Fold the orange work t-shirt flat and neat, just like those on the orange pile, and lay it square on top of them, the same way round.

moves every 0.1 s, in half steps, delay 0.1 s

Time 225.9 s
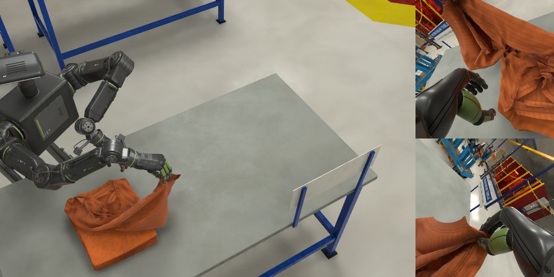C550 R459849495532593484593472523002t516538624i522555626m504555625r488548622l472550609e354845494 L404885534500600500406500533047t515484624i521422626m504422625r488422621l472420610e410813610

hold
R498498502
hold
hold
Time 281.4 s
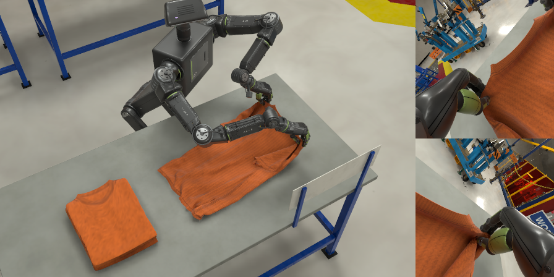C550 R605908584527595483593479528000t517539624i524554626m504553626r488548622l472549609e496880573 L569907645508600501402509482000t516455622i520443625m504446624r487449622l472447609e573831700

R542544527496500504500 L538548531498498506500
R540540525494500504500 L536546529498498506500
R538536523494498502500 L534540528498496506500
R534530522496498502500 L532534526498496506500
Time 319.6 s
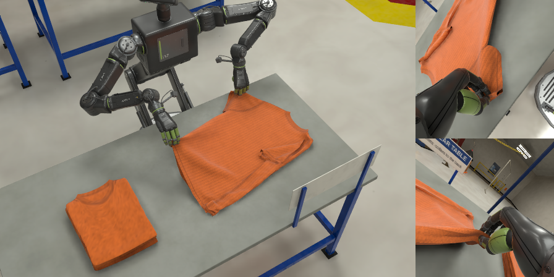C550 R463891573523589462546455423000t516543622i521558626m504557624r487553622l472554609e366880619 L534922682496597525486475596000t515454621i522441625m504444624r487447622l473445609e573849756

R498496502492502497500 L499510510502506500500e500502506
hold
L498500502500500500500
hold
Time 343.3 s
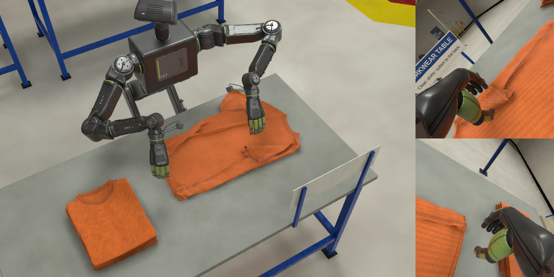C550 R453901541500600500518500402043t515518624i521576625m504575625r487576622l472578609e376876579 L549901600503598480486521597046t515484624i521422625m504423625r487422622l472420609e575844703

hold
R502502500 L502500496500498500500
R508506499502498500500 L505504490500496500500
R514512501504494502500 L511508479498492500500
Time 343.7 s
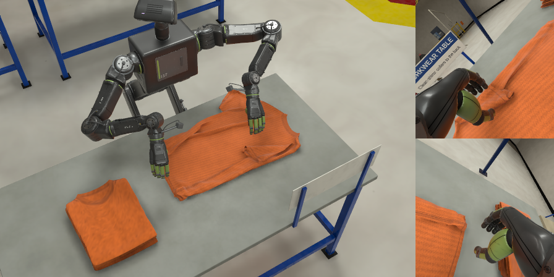C550 R453901542500600500518500402043t515518624i521576625m504575625r487576622l472578609e376877579 L549901600503598479486521597046t515484624i521422625m504423625r487422622l472420609e575844703

R518516501506492502500i500499500r500499500 L516510471498488498500
R524524500506492502500 L521516460498482498500
R528530500508490503500 L525522454496478498500i500501500l500501500
R530532498510488503500 L525526454496476498500
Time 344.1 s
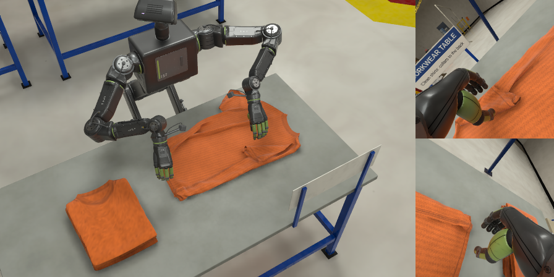C550 R457906542498600504523504403043t515518624i521575625m504575625r487576622l472578609e379878578 L553904594505598479477522595046t515484624i521422625m504423625r487422622l472420609e574845696

R528532496510488501500 L523528456496476498500t501499500m500501500r500501500
R526534496510488501500 L519530461496476498500
R522534496510486503500 L518530467496476498500t500499500
R520534497510486503500 L516532471496474498500
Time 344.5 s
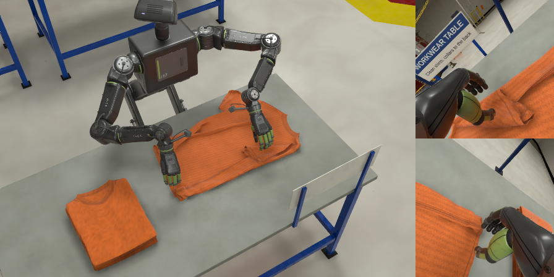C550 R464915541495599513533514407043t515518624i521575625m504575625r487576622l472578609e387881578 L559912582511597478458525587045t515483624i521423625m504423625r487423622l472421609e572852682

R518532495508488501500t500501500 L512534475496476498500t500499500
R514532495506492502500 L509534479496482498500i500501500
R510530495504496502500 L507532485498488498500
R508524497 L505526492
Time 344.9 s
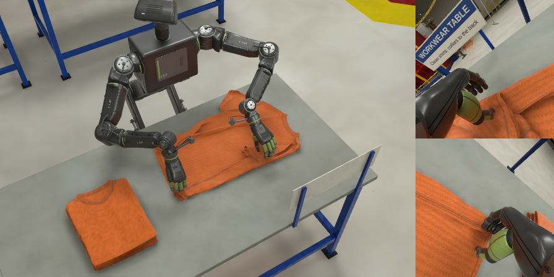C550 R467921540492598518539520410042t515518624i521575625m504575625r487576622l472578609e390883578 L562919577515596477446527580044t515482624i521423625m504423625r487423622l472421609e570856676

R504518498500498500500 L504522496m500501500r500501500l500501500
R502512500 L502514498e495506490
R500506500 L500508500e498498494
R500502500 L500502498
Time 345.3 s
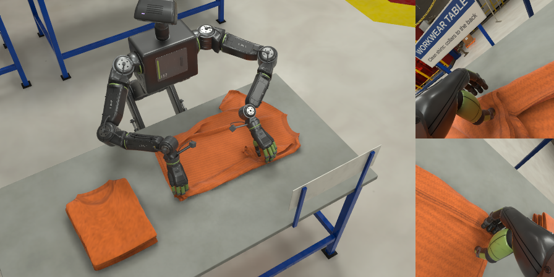C550 R468926539491598519541521411042t515519624i521575625m504575625r487576622l472578609e391885578 L563924576516596478444527578043t515482624i521424625m504424625r487424622l472422609e568859673

R502500496m501500500 L502500498
R503498492 L508498493
R507498487 L509498489
R509498481 L511498487
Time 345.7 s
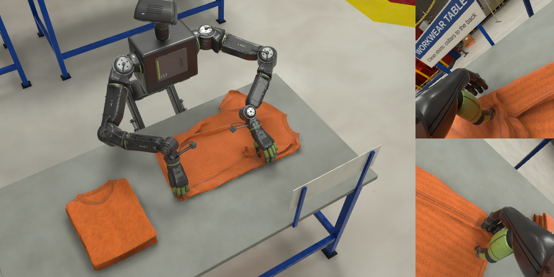C550 R469926537491598519541521411041t515519624i521574625m504574625r487576622l472578609e393885578 L564925574516596478445527579043t515482624i521424625m504424625r487424622l472422609e568859672

R510498477 L515498483t500500501
R512498475i500501500 L519500481
R512498473m499501500 L521500480
R512498471e522488496 L521500478t500498500
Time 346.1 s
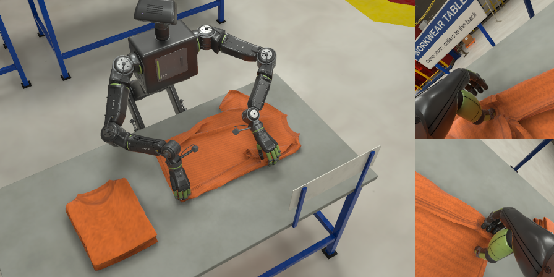C550 R472927532491598519541521411041t515519624i521574625m505574625r487576622l472578609e398884577 L567925570516596478444527579045t515484625i521424625m504424625r487424622l472422609e566859670

R514498471e526484494 L521502478
R514498471e528488496 L521502478t500497499
R514498473 L519502479t500497499
R514496471 L521502478t500497499
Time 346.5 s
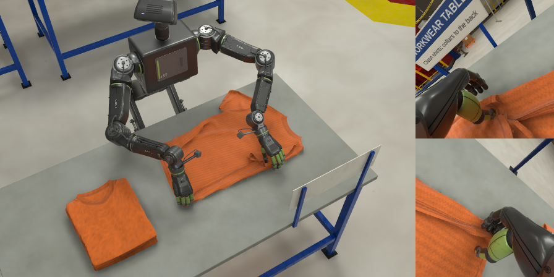C550 R474927526491598519541521411041t515519624i521575625m504575625r487576622l472578609e402881576 L571925566515596478445527579044t515484625i521424625m504424625r487424622l472422609e565859667

R514498473 L519502479t500497500
R512498473 L519502481
R510498477 L517500483
R509498481 L515502487
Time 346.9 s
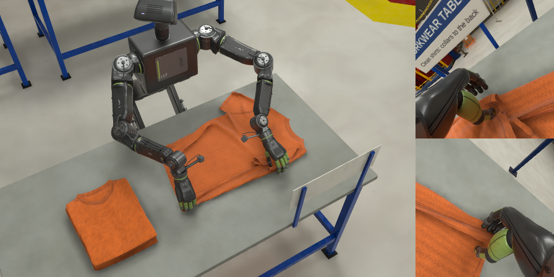C550 R477927519491598519541521411041t515519624i521575625m504575625r487576622l472578609e409879576 L576925561516596478444527579043t515482624i521424625m504424625r487424622l472422609e562859663

R507498485 L511502491
R505498492 L508502493t499498500
R502498496
L502502500
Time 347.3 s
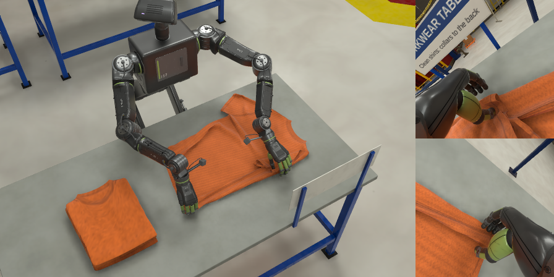C550 R479927516491598519541521411041t515519624i521575625m504575625r487576622l472578609e414878576 L578925558515596478444527579043t515482624i521424625m504424625r487424622l472422609e561860661

R500498500
hold
R500498502
hold
hold
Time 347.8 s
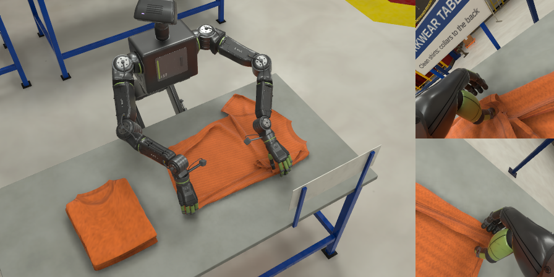C550 R479927515491598519541521411041t515519624i521575625m504575625r487576622l472578609e414878576 L578925558516596478444527579043t515482624i521424625m504424625r487424622l472422609e561860661

R500496500 L500500504
R500494500498502498500 L500498504
R502490498496502498500 L500496504
R500490496494502498500 L500494504t499499499
R502488494494502496500 L500494504500500502500
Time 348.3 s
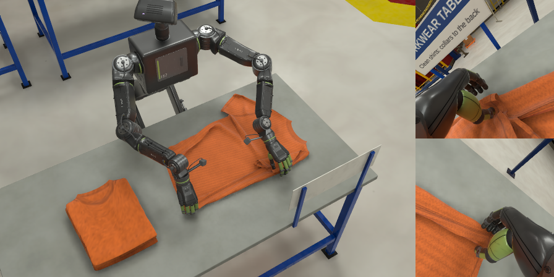C550 R480925514492598516540518410041t515519624i521575625m504575625r487576622l472578609e413877576 L578925558516596478444527579041t515481624i521424625m504424625r487424622l472422609e561860661

R502490494492502497500 L500496502504500504500t499500500
R501492492490504497500 L502498500508498505500t500501500
R501496492492504497500 L500498500513500507500
R501502492492504497500 L500498500517500511500t501501500
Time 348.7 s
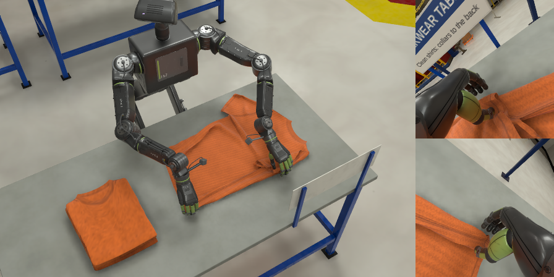C550 R480924512495599511538512408042t515519624i521575625m504575625r487576622l472578609e412878576 L579925558512598483443521579042t514481624i521424625m504424625r487424622l472422609e560859660

R502506494490502495500t500499500i500501500r500501500 L502498498517500513500
R500510496490502497500 L502498498517500513500
R500512498492504497500 L502500500517500511500
R500514500494504496500 L502500500517500511500
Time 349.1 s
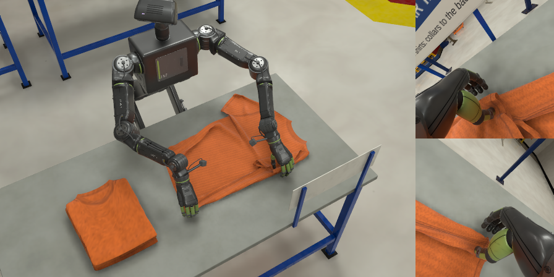C550 R481926510498600504536505407043t515518624i521576625m504575625r487576622l472578609e411880576 L579925558503600496442505581042t515481624i521424625m504424625r487424622l472422609e557858655

R498512500494502496500m500501500l500501500 L502500500515500509500
R498508500 L498500500509502507500
R498506502498500500500 L498500502506502504500
R498506502498500500500
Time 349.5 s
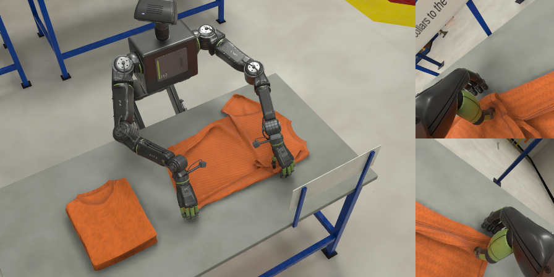C550 R481928510500600501535501406044t515517624i521576625m504576625r487576622l472579609e409882577 L579926558496600505442494582042t515482624i521424625m504424625r487424622l472422609e551860649

hold
R498506502
hold
Rr500497500l500497500 Lr500504500l500504500
Rt501507499i500497500m500499500r500495500l500494500 L498496502t500494500i500503500m500502500r500506500l500506500
Rt500505500i500496500m500496500r500497500l500497500 L498494504t500497500i500504500m500504500r500503500l500503500
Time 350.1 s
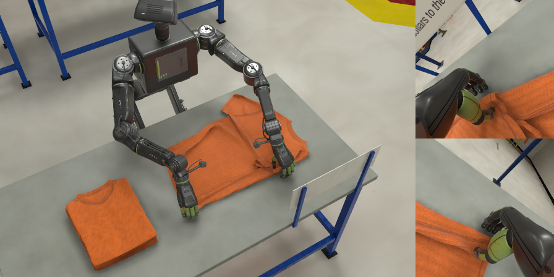C550 R481928510500600500535500406044t515517624i521576625m504576625r487575622l472577609e409882577 L579926558496600506442493581042t515481624i521424625m504424625r487426622l472424609e550861648

R498504504t501507500i500497500m500499500r500497500l500497500 L498494504t500495500m500502500r500503500l500503500
Rt500503500m500498500r500501500l500501500 L498496504t500501500i500501500r500500499l500501500
Rt501508499i500496500m500498500r500496500l500496500 Lt500493499i500504499m500502499r500504500l500504500
Rt501501500i500501500m501500500r500500499l501500500 Lt500501500i500501500m500501500r500498500l500498500
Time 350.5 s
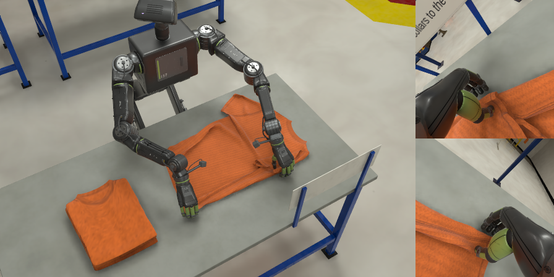C550 R481928510500600500535500406039t514519624i521572625m504573625r487572622l472574609e409882577 L579925558496600506442493581035t515477624i521428625m504427625r487429621l472428609e551860649

Rt501508499i500497500m500499500r500496500l500496500 Li500499500m500499500r500501500l500501500
Rt500503500i500499500m500498500r500501500l500501500 Lt500497500i500501500m500501500r500503500l500503500
R496504502t501508499i500496499r500497500l500497500 Lt500501500i500499500m501500500r500501500l500501500
Rt502516497i500492498m500496499r500496500l500497500 L496498504t500493499i500504500m500503500r500502500l501502500
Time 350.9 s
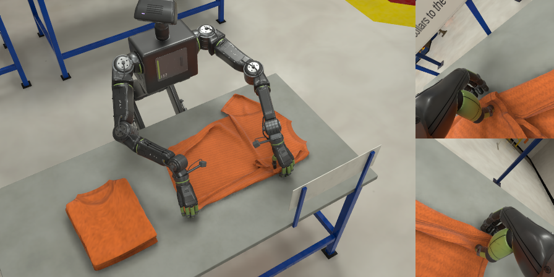C550 R481928510500600500535500406033t515522624i521569625m504571625r487570622l472572609e409882577 L579925558496600506442493581031t515475624i521429625m504428625r487432622l472430609e551860649

Rt502520495i500490498m500495499l500496500 Lt500501500i500499500m500499500r500499500l501499500
Rt501514497i500493499r500497500l500497500 L498496502t500494499i500503500m500501500r500502500l500502500
Rt500502500i500498500r500497500l500496500 L500496502t500503501i500499500m500501500r500498500l500497500
Rt499496502i500500501m500498501r500496500l500496500
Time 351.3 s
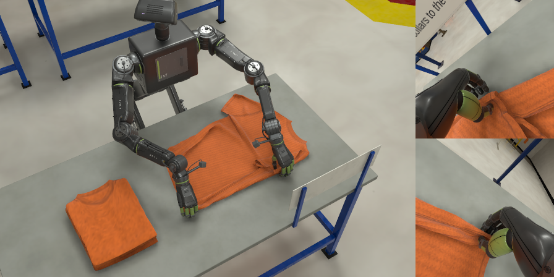C550 R481929510500600500535500406009t517539621i521561624m504566624r488564622l472566609e409883577 L579925558496600506442493581027t515472623i521431625m504429625r487432622l472430609e551860649

Rt499495502l500496500 Lt500503501i500499500m500499500r500501500l500501500
Rt499494502i500502501m500500501r500499500l501500500 Lt500496499i500502500m500501500r500504500l500505500
Rt499491502i500505501m500502500r500504500l500505500 L498498504t500499500m500502500r500501500l500501500
Rt499490502i500507501m500503500r500507500l500507500 Lt500494499m500502500r500502500l500502500
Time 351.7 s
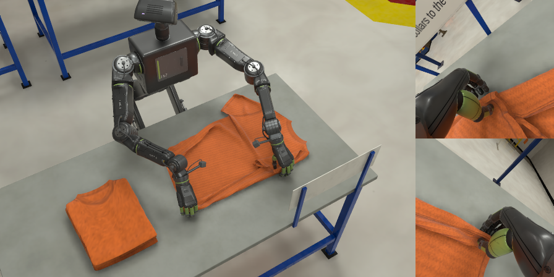C550 R481929510500600500535500406015t516534623i521563625m504566625r488563622l473565609e408882577 L579925558496600506442493581026t515473624i521432625m504431625r487433622l472432609e551860649

Rt499490502 Lt500502500i500499500m500499500r500499500l500499500
Rt499491502 Li500500501m500501500r500498500l500498500
Rt500497501i500499500r500497500l500497500 Lt500503500m500500501r500501500l500501500
R498502504t500497501m500498500r500498500l500499500 L496498504t500495500i500503500m500502500r500503500l500503500
